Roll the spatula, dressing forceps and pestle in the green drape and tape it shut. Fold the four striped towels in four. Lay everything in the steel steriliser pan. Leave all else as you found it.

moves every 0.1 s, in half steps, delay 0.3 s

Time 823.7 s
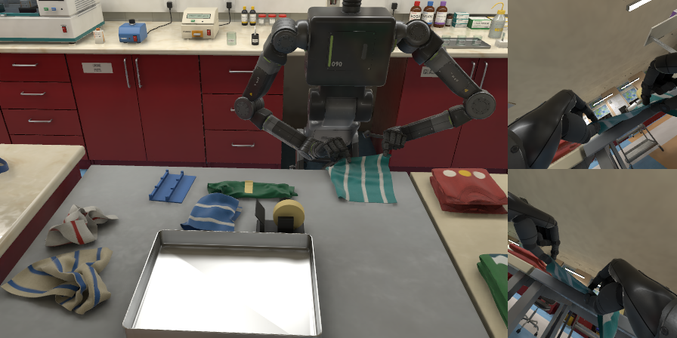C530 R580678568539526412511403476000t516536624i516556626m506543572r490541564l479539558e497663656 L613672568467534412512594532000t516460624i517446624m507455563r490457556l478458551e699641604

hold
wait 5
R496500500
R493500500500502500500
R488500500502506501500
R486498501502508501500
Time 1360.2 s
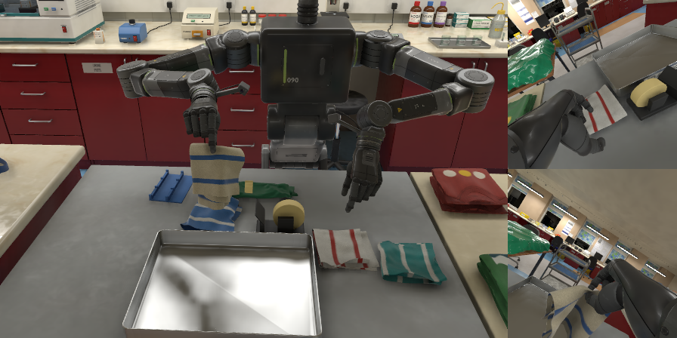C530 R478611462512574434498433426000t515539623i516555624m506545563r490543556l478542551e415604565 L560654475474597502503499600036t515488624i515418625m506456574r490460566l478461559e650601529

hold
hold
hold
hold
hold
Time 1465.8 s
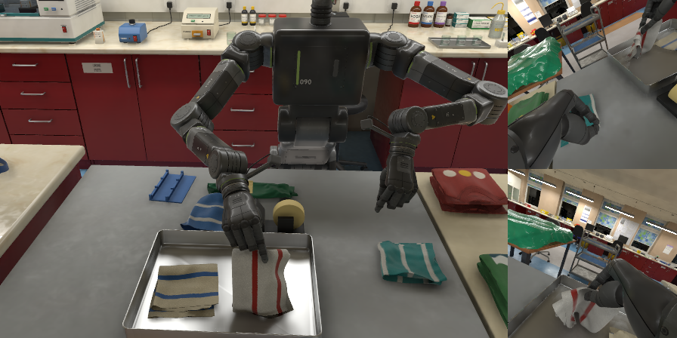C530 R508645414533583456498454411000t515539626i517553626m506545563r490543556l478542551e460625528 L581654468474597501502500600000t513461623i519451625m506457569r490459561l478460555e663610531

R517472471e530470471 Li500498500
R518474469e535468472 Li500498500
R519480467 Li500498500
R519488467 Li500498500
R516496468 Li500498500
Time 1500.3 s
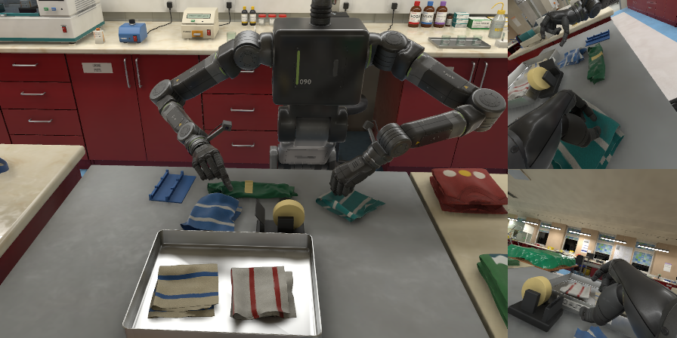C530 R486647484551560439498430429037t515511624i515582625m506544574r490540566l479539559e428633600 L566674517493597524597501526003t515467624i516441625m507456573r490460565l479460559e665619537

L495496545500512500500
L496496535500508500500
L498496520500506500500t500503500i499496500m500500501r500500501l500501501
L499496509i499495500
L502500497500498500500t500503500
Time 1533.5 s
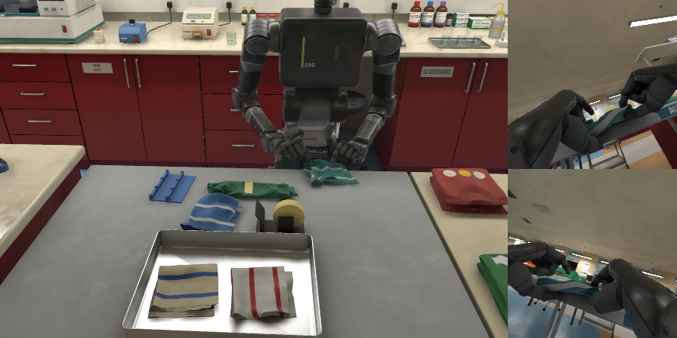C530 R548675558551541425499413451000t516539623i516555624m506545563r490543556l478542551e492661674 L567675556445530422501593536025t515482624i515427625m506456573r490460565l479461559e634664664

L510494499504500500500t500495499i500505499m499500500l500500499
L510496499505500499500t500499500i500501500m500500501l501500500
L508498498507500500500t500496501i500503501
L508496498t500497500i500502500m501500500
L508498498504500500500t500499500i500501500
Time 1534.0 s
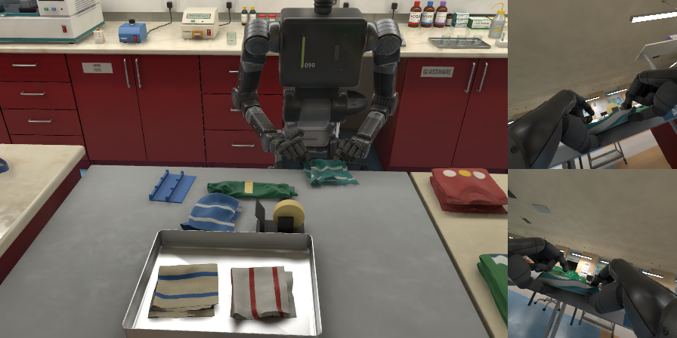C530 R548675558551541425499413451000t516539623i516555624m506545563r490543556l478542551e492661674 L569674557445533423501592540021t515479624i515429625m506457574r490460566l479461559e636663665

L505498499504500500500t500499500i500501500
L505500499t500495499i500505499m499500499r500500499l500500499
L504500498503500499500t500499500i500501500m499500501r500500501l499500500
Lt500498500i500502500m500500501r500500501
Lt500492499i501507499m500500498r500500498l500500499
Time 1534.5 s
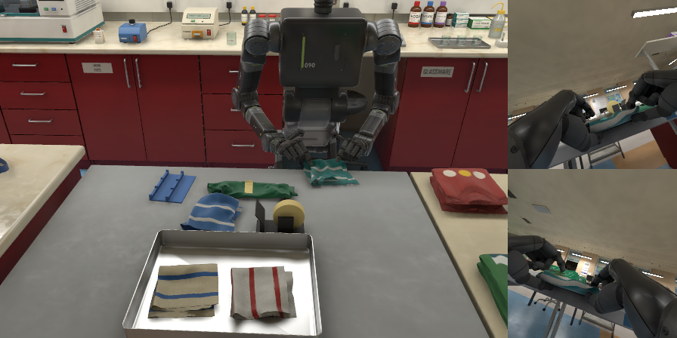C530 R548675558551541425499413451000t516539623i516555624m506545563r490543556l478542551e492661674 L571674557445537425501590544018t516476624i515430625m507457574r490460566l479461559e637663666

Lt499500500i500501500m500499500r500500499l501500500
Lt500494499i500506499m500500499r500500499l501500499
Lt500504501i499497501m500500502r500500501l500500501
Lt500503501i499497501l500500501
hold
hold
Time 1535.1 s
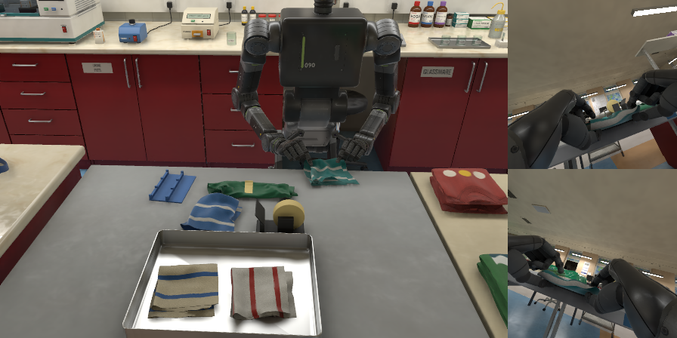C530 R548675558551541425499413451000t516539623i516555624m506545563r490543556l478542551e492661674 L571674557445538425501590544008t515470623i516437624m506456573r490460565l479461559e638662667

L499500502502500501500t500498500i500502500
L498502503504498500500t500496499i500504499
L497502505t500490498i501509498m500500498r500500498l500500498
L498502503504498500500t500495500i500505500m499500500r500500501l501500500
L498504503504500500500t500498501m500500501r500500501
L496504502505500499500t500499501i500502501m500500501l500500501
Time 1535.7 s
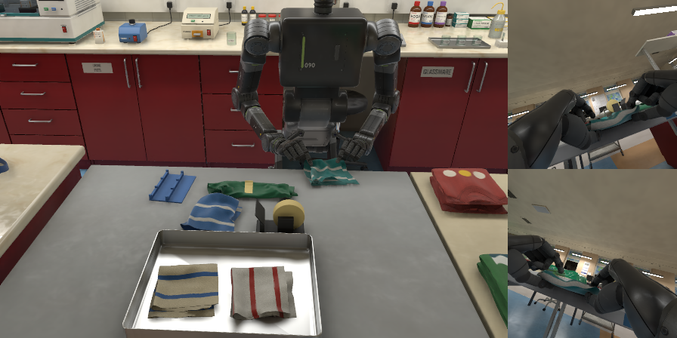C530 R548675558551541425499413451000t516539623i516555624m506545563r490543556l478542551e492661674 L571674557445538425501589545011t515472624i515434625m506457574r490460566l479461560e637662667

L496502502t500499500i500502500
Lt500492498i501509498m500500498r500500498l500499499
Lt500497499i500503499m500500499r500500499l500499500
Lt501493498i501506498m500500499r500500499l500500499
L501500498t501488496i502511496m500500497r500500497l500500497
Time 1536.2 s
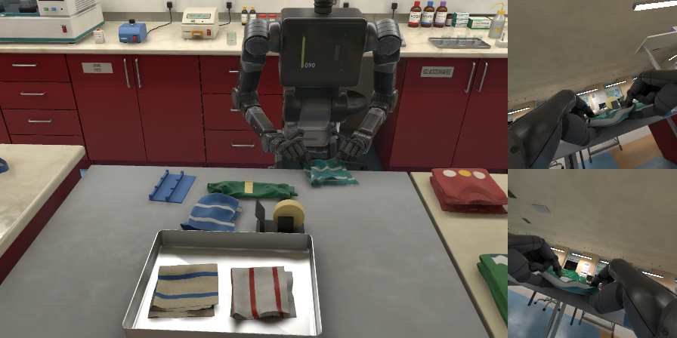C530 R548675558551541425499413451000t516539623i516555624m506545563r490543556l478542551e492661674 L571675558446541426501588548002t515466624i516441626m506457574r490460566l479461560e636662669

Lt501486495i502514495
Lm500500497r500500497l501499497
Lt501486495m500500497r500500497l501499498
Lt501485495m500500497l501499498
Li502514494m500500497r500500497l500500498
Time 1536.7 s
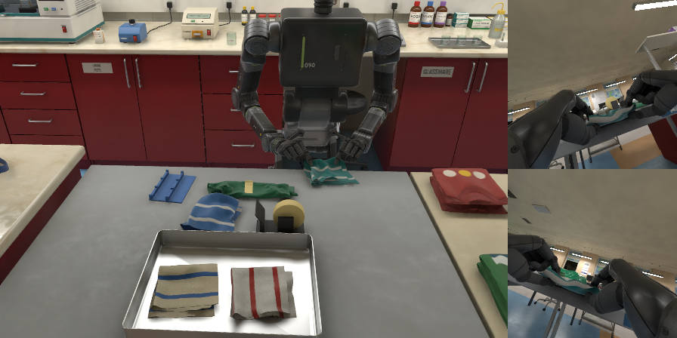C530 R548675558551541425499413451000t516539623i516555624m506545563r490543556l478542551e492661674 L571675558446541426501588548000t516462623i516445625m506456571r490460562l478460556e636662669

Lm500500497l500500498
Li503515494m500500497r500499498l500500498
Lm500500497r500499498l500499498
hold
Lm500499498r499499499
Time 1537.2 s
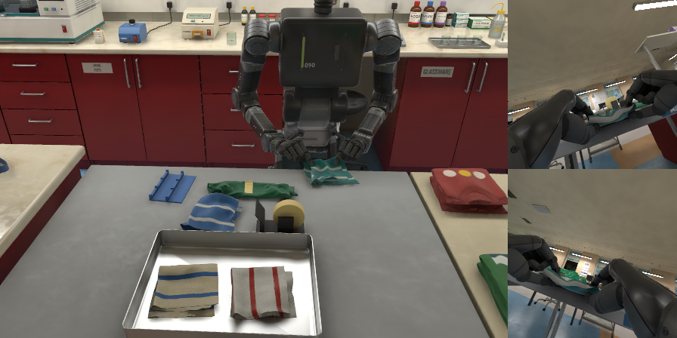C530 R548675558551541425499413451000t516539623i516555624m506545563r490543556l478542551e492661674 L571675558446541426501588548000t515461624i516445625m506456566r490460558l479460553e636662669

R499496497 L499496497
R499490495 L500492496502500501500r499498499
R501482491503500499500 L501484491
R500476488 L501476487504500500500
R500468484505500499500 L501468482506500501500
R498464480507500500500 L500462479507500500500
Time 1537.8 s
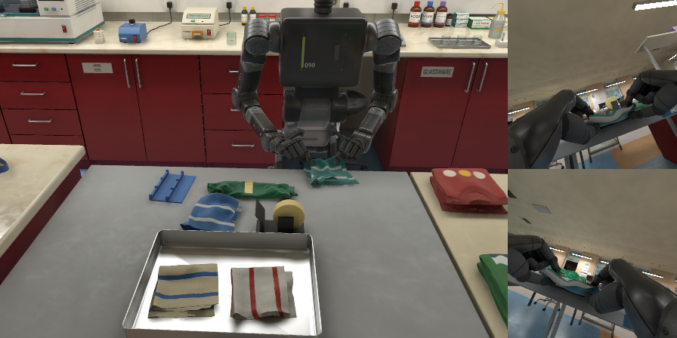C530 R548674558551541425499413451000t516539623i516555624m506545563r490543556l478542551e492661673 L571674558446541427501587549000t516461624i518445625m506455563r490458556l478459551e636662669

R498458476507500500500 L500460477507500500500
R499458474505500499500 L499458474507500500500
R499458474505500499500 L498460471506500501500
R498460471507500500500 L499460469504500500500
R497460468506500501500 L499462469505500499500
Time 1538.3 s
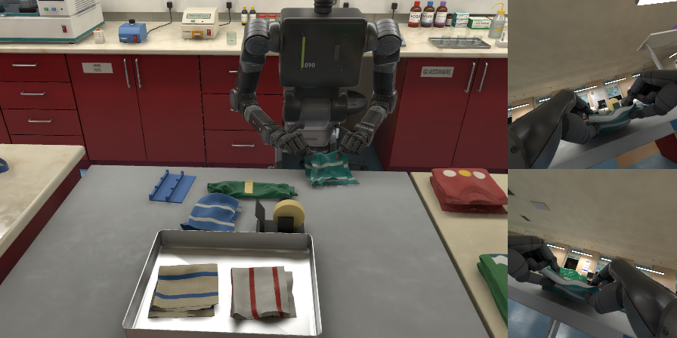C530 R548667554552545427499415447000t516539623i516555624m506545563r490543556l478542551e490662671 L571667554446545429501585553000t516461624i518445625m506455563r490457556l478459551e635662668

R496460467506500501500 L499460469505500499500
R496462467504500500500 L497462468506500501500
R497462468505500499500 L497462468506500501500
R497462468507500500500 L496460467506500501500
R497462468507500500500 L496462467507500500500
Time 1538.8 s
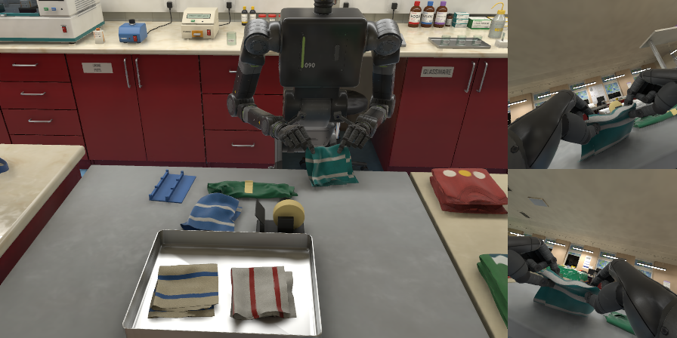C530 R547656547552549430499418443000t516539623i516555624m506545563r490543556l478542551e487666661 L570657547446549431501582557000t516461624i518445625m506455563r490457556l478459551e632666660

R495462469506502501500 L496462467505500499500
R493462468506502501500 L495462469505500499500
R492460470505500499500 L494462471507500500500t501485494
R490460469505500499500 L492460470507500500500e477512448
R488462468507500500500 L490462469507500500500e487510439
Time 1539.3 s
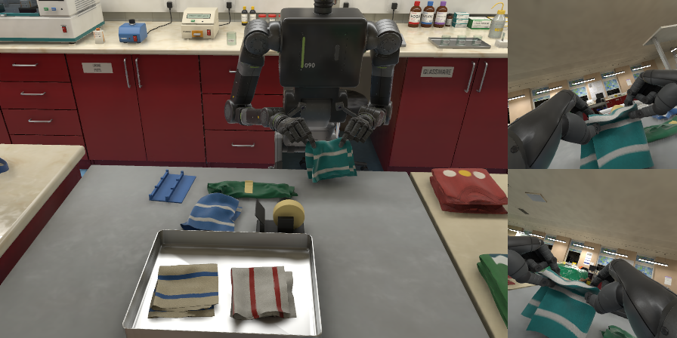C530 R547648540552552432499421439000t516539623i516555624m506545563r490543556l478542551e486668652 L569648540446552434501579561000t516462624i518445625m506455563r490457556l478459551e628670652

R488462468506500501500 L488462468507500500500e495508433
R488462468506500501500 L488462468e500504431
R487462470507500500500 L488462468506500501500e504500429
R487464470507500500500 L488464468506500501500e508496426
R488464468 L488464468505500499500e509494424
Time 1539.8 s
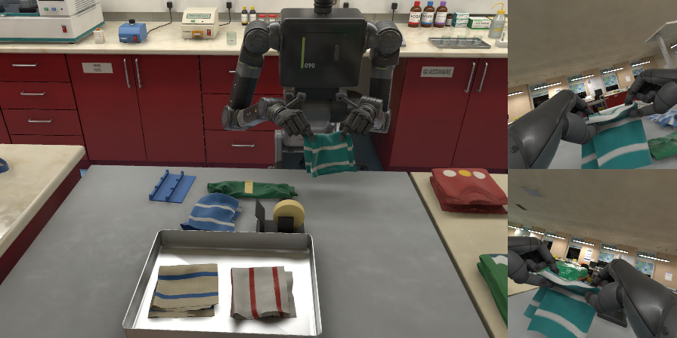C530 R544638532552556435499424434000t516539623i516555624m506545563r490543556l478542551e483669635 L567638532446556437501575566000t516462624i518445625m506455563r490457556l478459551e624672635

R487464467504500500500 L488466468505500499500e512490424
R486464469504500500500 L486466469e512486424
R483466469504500500500 L486464469504500500500e513482425
R483466469504500500500 L483464469e511478425
R481464468 L483464469504500500500e511474425
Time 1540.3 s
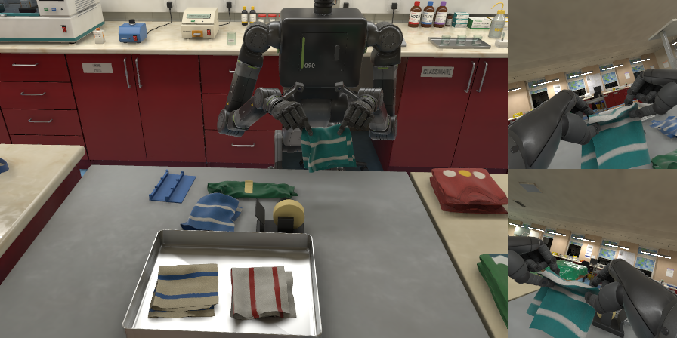C530 R541630525552558437498427431000t515539623i516555624m506545563r490543556l478542551e481668623 L564631525446559440501572569000t516462624i518445625m506455563r490457556l478459551e625671620

R481466468503500499500 L483468469e511472428
R481468468504500500500 L483468469504500500500e513468429
R481470468 L481470468e512464431
R481470468503500499500 L481470468503500499500e512462435
R480472467503500499500 L482472467503500499500e512460440
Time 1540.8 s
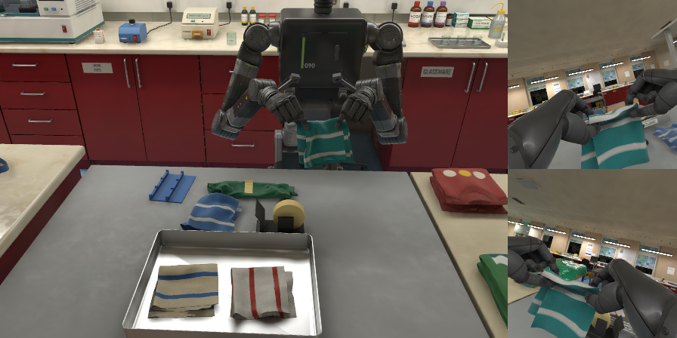C530 R537622518552560439499430429000t515539623i516555624m506545563r490543556l478542551e477663611 L560622518446560442501570571000t516462624i518445625m506455563r490457556l478459551e628666602

R481472466 L481474466e511458441
R481476466502500501500 L482478464502500501500e504462449
R479480465 L482478464e498466455
R477478464 L481478466502500501500e498462455
R481480466500502500500 L480480467e499464458
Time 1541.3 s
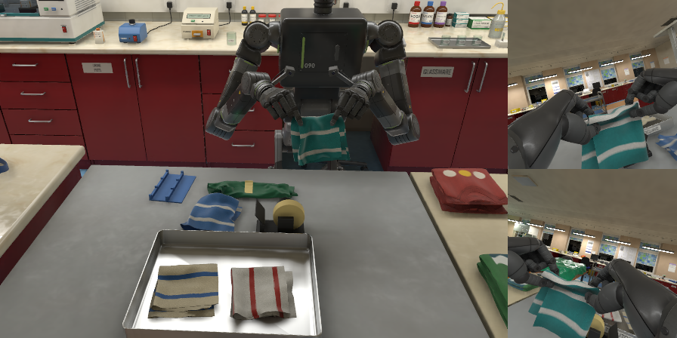C530 R532616509552562441498432427000t515539623i516555624m506545563r490543556l478542551e473658601 L555616509446562443501568573000t516462624i518445625m506455563r490457556l478459551e631656586

R483482469 L485484470e499466465
R488486477 L488486477500500500500e503470471
R488490484500500500500 L491488483e506474478
R493492492 L495492493e505482484
L499496497500500500500
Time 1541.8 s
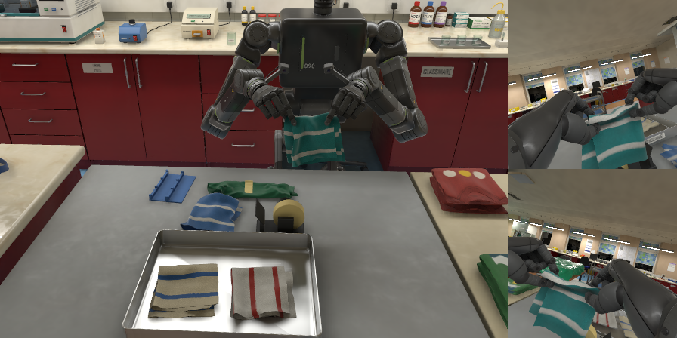C530 R526611500552563442498433426000t515539623i516555624m506545563r490543556l478542551e470652593 L550611500446563444501567574000t516462624i518445625m506455563r490457556l478459551e631646574

hold
hold
hold
L501498503
hold
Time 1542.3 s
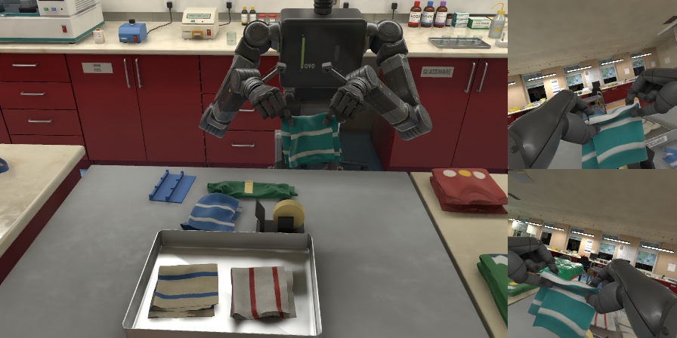C530 R525610498552563442498433426000t515539623i516555624m506545563r490543556l478542551e470651592 L549611498446563444501567574000t516462624i518445625m506455563r490457556l478459551e632644572

R504498505
R503496506
hold
hold
hold
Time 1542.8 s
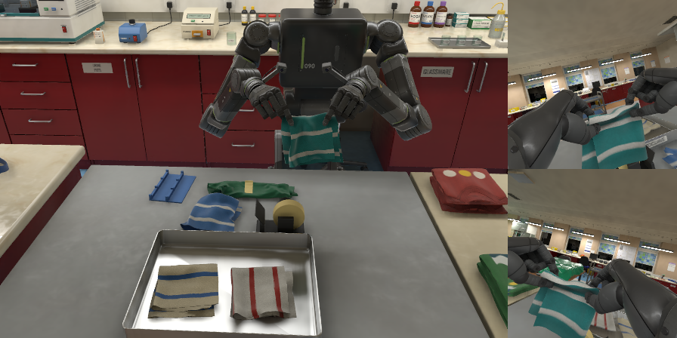C530 R525610498552562442498433426000t515539623i516555624m506545563r490543556l478542551e470651592 L549611498446563444501567574000t516462624i518445625m506455563r490457556l478459551e632644572

hold
hold
Re484488500
Re456470500
Re437454501
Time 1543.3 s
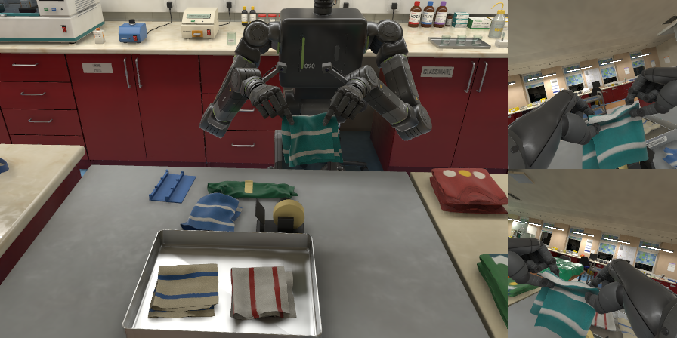C530 R525610498552562442498433426000t515539623i516555624m506545563r490543556l478542551e470651592 L549611498446563444501567574000t516462624i518445625m506455563r490457556l478459551e632644572

Re433444501
Re436440500
R503498502e440438500
Re448440498
Re463454500
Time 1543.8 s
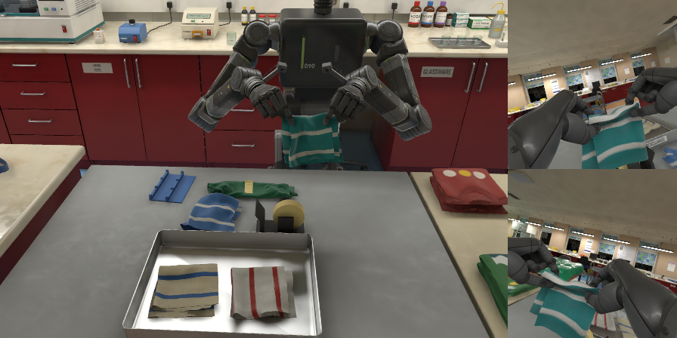C530 R525610498552563442498433426000t515539623i516555624m506545563r490543556l478542551e459644592 L548610498446563444501567574000t516462624i518445625m506455563r490457556l478459551e632644572

R501498503
hold
hold
R501498503502500501500
hold
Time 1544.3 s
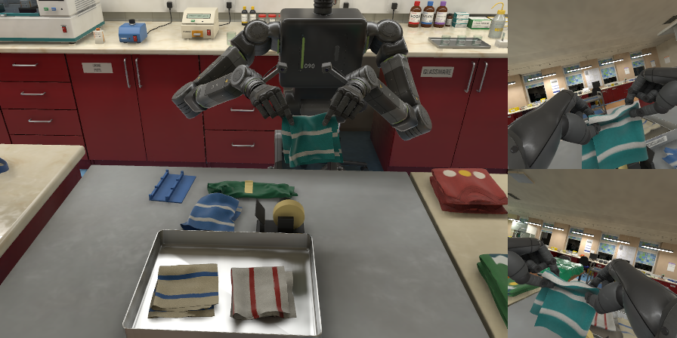C530 R525610498552562442498433426000t515539623i516555624m506545563r490543556l478542551e449632592 L548610498446563444501567574000t516462624i518445625m506455563r490457556l478459551e632644572

hold
B502499500
B510493500
B521486500
R497502494 B533478500
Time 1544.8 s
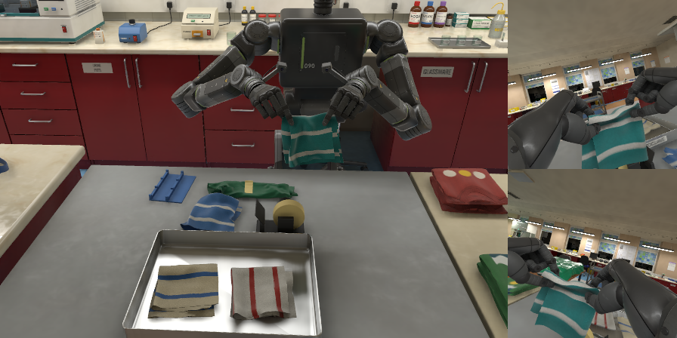C530 R525610498552563442498433426000t515539623i516555624m506545563r490543556l478542551e448631592 L548610498446563444501567574000t516462624i518445625m506455563r490457556l478459551e632644572

B542472500
B548468500
B550467500
B549467500
B546469500
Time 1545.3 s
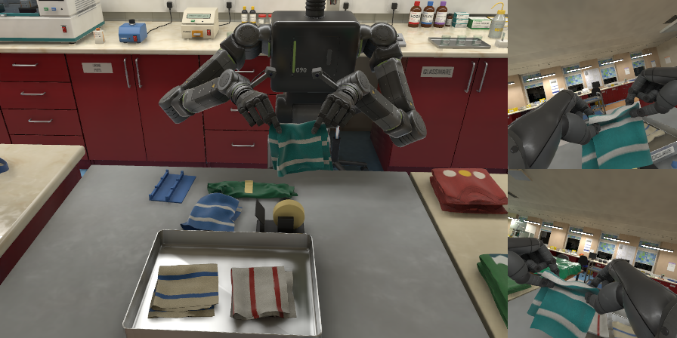C530 R515610483552563442498433426000t515539623i516555624m506545563r490543556l478542551e440632579 L538611482446563444501567574000t516462624i518445625m506455563r490457556l478459551e623644559

B540474500
B531480500
B520487500
hold
hold
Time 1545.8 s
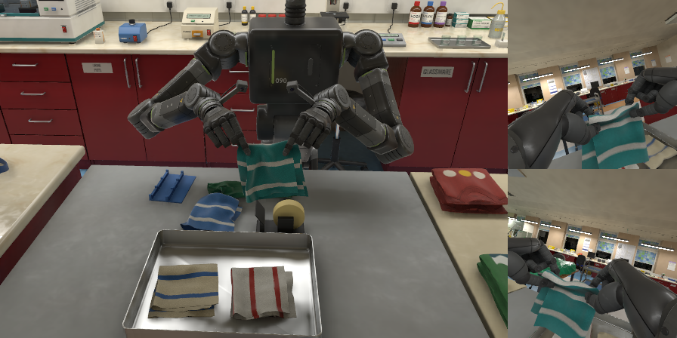C530 R498610458552563442498433425000t515539623i516555624m506545563r490543556l478542551e423631554 L521611457446563444501567574000t516462624i518445625m506455563r490457556l478459551e606644534

hold
hold
hold
hold
hold
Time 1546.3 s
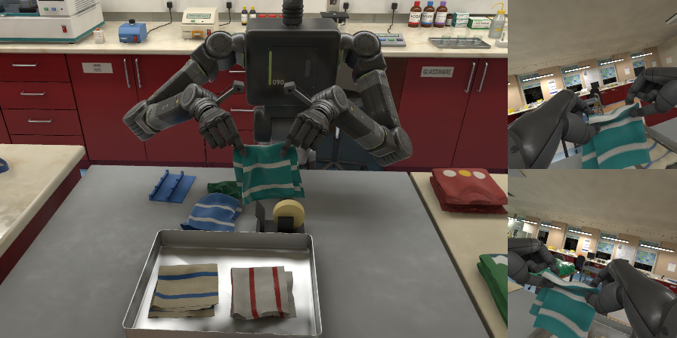C530 R497609456552563442499433426000t515539623i516555624m506545563r490543556l478542551e419632549 L520610456446563444501567574000t516462624i518445625m506455563r490457556l478459551e603644530

hold
hold
hold
hold
hold
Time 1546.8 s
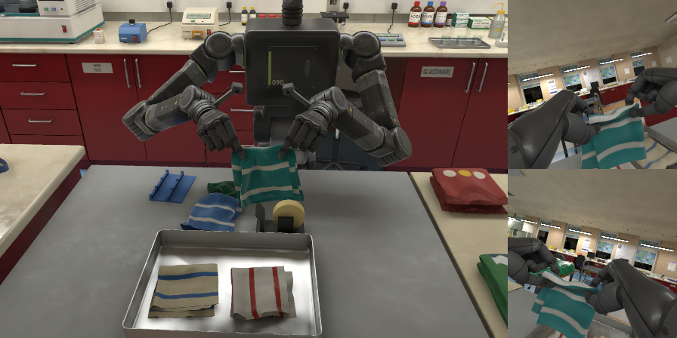C530 R496610455552563442498433426000t515539623i516555624m506545563r490543556l478542551e419631549 L519610455446563444501567574000t516462624i518445625m506455563r490457556l478459551e602644529

hold
hold
hold
hold
hold
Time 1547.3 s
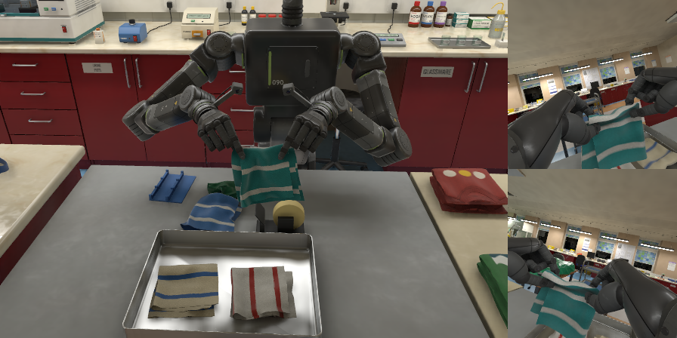C530 R496610455552563442498433426000t515539623i516555624m506545563r490543556l478542551e419631549 L519611455446563444501567574000t516462624i518445625m506455563r490457556l478459551e602644529

hold
hold
R501496494 L500498496
R501498487 L501498487
R501498475 L499498474
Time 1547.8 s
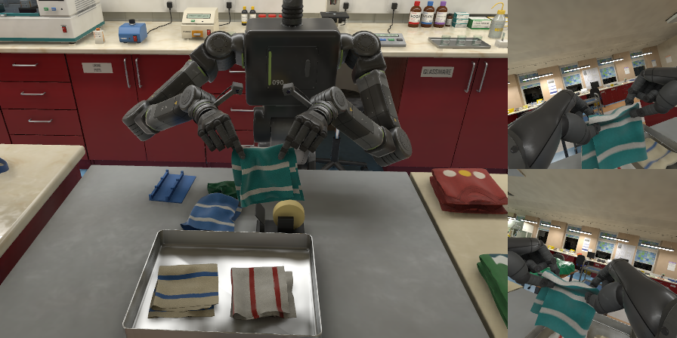C530 R496610455552563442498433426000t515539623i516555624m506545563r490543556l478542551e419631549 L519611455446563444501567574000t516462624i518445625m506455563r490457556l478459551e602644529

R498500467 L498500467
R497502457 L496502459
R496506451 L496504451
R496508447 L496506447
R496510447 L498508448
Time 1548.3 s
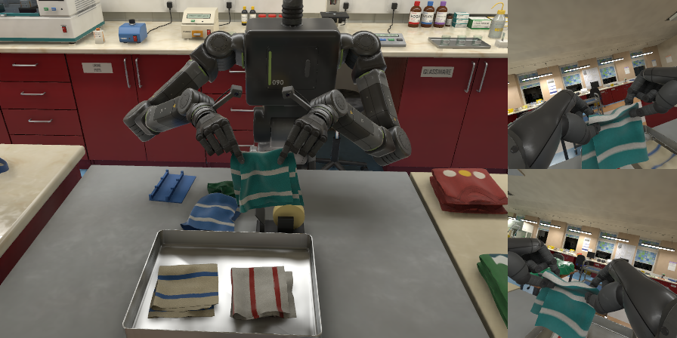C530 R495610449552563442498433426000t515539623i516555624m506545563r490543556l478542551e421631547 L518611449446563444501567574000t516462624i518445625m506455563r490457556l478459551e601643528

R498512448 L497510450
R497512450 L498512451
R498514451 L500512452
R497516452 L500516452
R499520453 L499520453e490480485
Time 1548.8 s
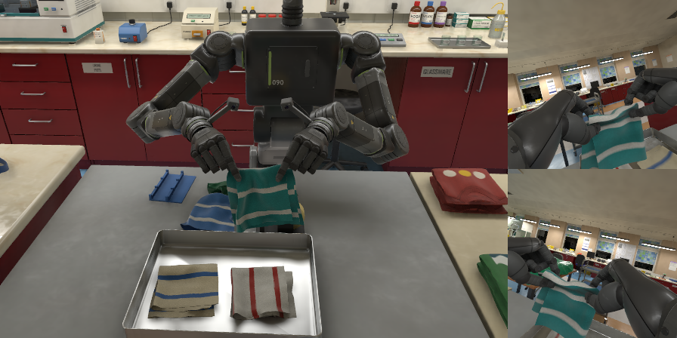C530 R494614436552563442499433425000t515539623i516555624m506545563r490543556l478542551e425629541 L517614436446563444501567574000t516462624i518445625m506455563r490457556l478459551e598639524

R499522453 L499524453e489480487
R500528452 L501528454e484484488
R499530453 L500530456
R500534456 L500534456
R500534461 L501534459
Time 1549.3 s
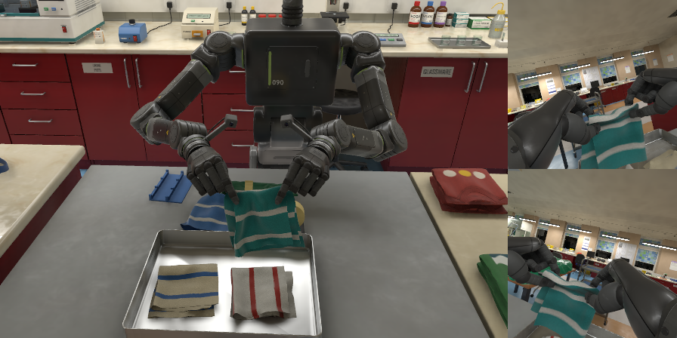C530 R493619423552563442498433426000t515539623i516555624m506545563r490543556l478542551e430627535 L516619423446563444501567574000t516462624i518445625m506455563r490457556l478459551e595635521

R500536463 L502536464
R501538466 L500538468
R502540469 L502540469
R503542471 L501540470
R500540477500500500500 L502538476
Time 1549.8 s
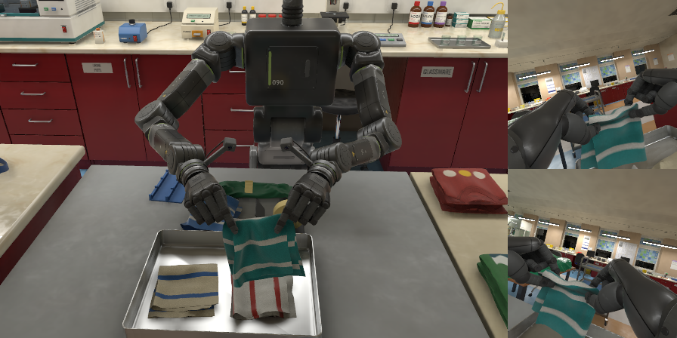C530 R493628412552563442498433426000t515539623i516555624m506545563r490543556l478542551e435623529 L516628412446563444501567574000t516462624i518445625m506455563r490457556l478459551e590632519

R501534482 L500534484
R500524488 L502526489
R501516494 L503516495
R501508498 L504508498
R503500502
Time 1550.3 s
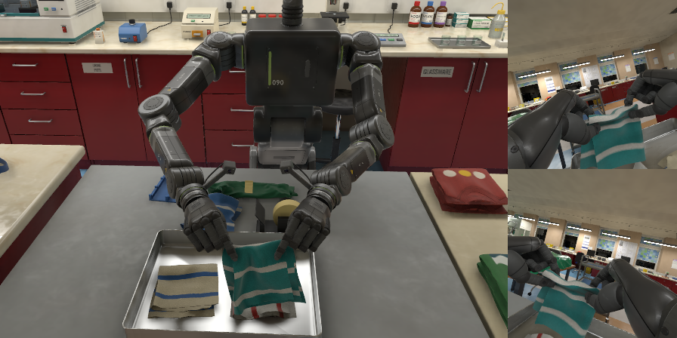C530 R493638406552563442498433426000t515539623i516555624m506545563r490543556l478542551e439616523 L516638406446563444501567574000t516462624i518445625m506455563r490457556l478459551e584629518

hold
hold
hold
hold
R504498505 L503496506
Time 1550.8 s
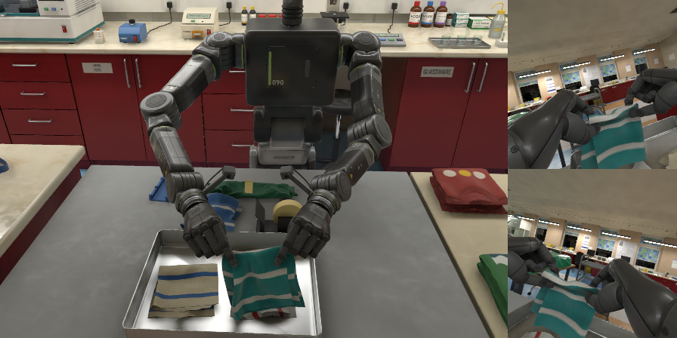C530 R493640405552563442498433426000t515539623i516555624m506545563r490543556l478542551e440614522 L516640405446563444501567574000t516462624i518445625m506455563r490457556l478459551e582629517

hold
L504496505
hold
hold
hold
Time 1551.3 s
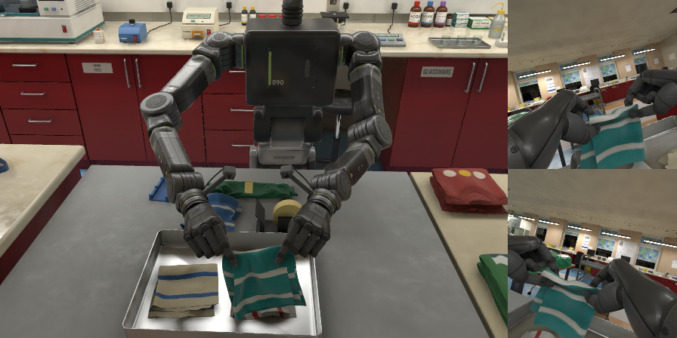C530 R493640405552563442498433425000t515539623i516555624m506545563r490543556l478542551e440615522 L516640405446563444501567574000t516462624i518445625m506455563r490457556l478459551e583629518

hold
hold
hold
hold
hold
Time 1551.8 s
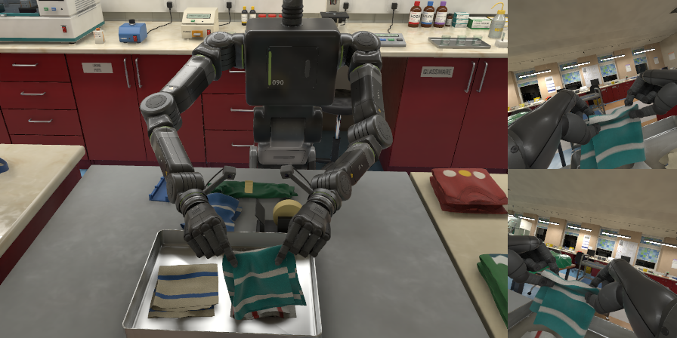C530 R493640405552563442498433426000t515539623i516555624m506545563r490543556l478542551e440615522 L516640405446563444501567574000t516462624i518445625m506455563r490457556l478459551e583629518

hold
hold
hold
hold
hold
